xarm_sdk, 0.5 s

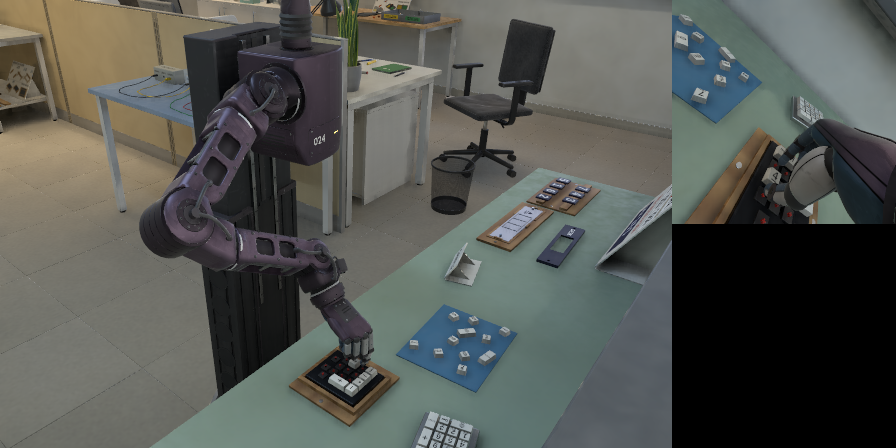R 344 -246 807, 4 -1 -100, 99 -16 4, 14, tips 13 21 105, 12 58 106, 5 37 62, -8 34 55, -18 33 49. Base. Camera 735 -940 1502, -47 75 -47, 85 53 1
arm.set_servo_cartesian([344.3, -246.1, 806.8, 177.9, 0.1, 80.6])
arm.set_gripper_position(149)
arm.move_thumb(12.6, 20.6, 104.7)
arm.move_index(12.4, 57.7, 105.5)
arm.move_middle(5.5, 36.8, 61.8)
arm.move_ring(-8.1, 33.6, 55.0)
arm.move_little(-18.2, 33.4, 49.5)
base.move(0.0, 0.0, 0.0)

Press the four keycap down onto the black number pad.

arm.set_servo_cartesian([327.4, -243.4, 813.9, 186.8, -0.1, 80.6])
arm.move_thumb(12.8, 20.3, 104.8)
arm.move_index(12.2, 57.8, 105.5)
arm.move_middle(5.4, 37.0, 61.5)
arm.move_ring(-8.1, 33.5, 55.0)
arm.move_little(-17.3, 32.6, 50.1)
